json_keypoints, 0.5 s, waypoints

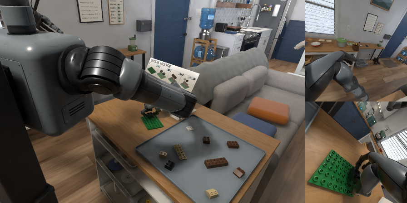R 556 -137 31, 21 23 -95, -54 84 9, 14, tips 16 25 108, 26 66 109, 6 45 63, -14 42 57. L 440 349 468, 66 -33 -67, -41 -91 5, 96, tips 17 13 122, 29 -106 123, 6 -107 125, -18 -107 121. Base. Camera -263 -501 617, 81 34 -48, 41 -91 4
{"right": {"points": [530.6, -165.1, 145.2, 565.2, -151.5, 29.8, 546.7, -122.7, 32.8], "thumb": [16.5, 24.8, 107.8], "index": [25.7, 66.3, 109.5], "middle": [5.6, 45.0, 62.9], "ring": [-13.5, 42.5, 56.6]}, "left": {"points": [360.0, 389.3, 547.9, 415.8, 296.4, 470.2, 463.5, 402.1, 464.8], "thumb": [16.8, 12.6, 122.0], "index": [29.1, -106.0, 123.5], "middle": [5.6, -106.9, 124.6], "ring": [-18.0, -107.0, 121.0]}, "base": [0.0, 0.0, 0.000]}

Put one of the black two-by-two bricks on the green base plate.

{"right": {"points": [533.0, -166.7, 134.3, 563.5, -147.2, 19.4, 552.5, -130.0, 21.3], "thumb": [20.8, 46.8, 97.9], "index": [23.7, 44.3, 95.5], "middle": [5.6, 45.0, 62.8], "ring": [-13.4, 42.5, 56.5]}, "left": {"points": [359.6, 390.1, 547.2, 415.3, 297.2, 469.6, 463.0, 402.8, 464.2]}, "base": [0.0, 0.0, 0.001]}
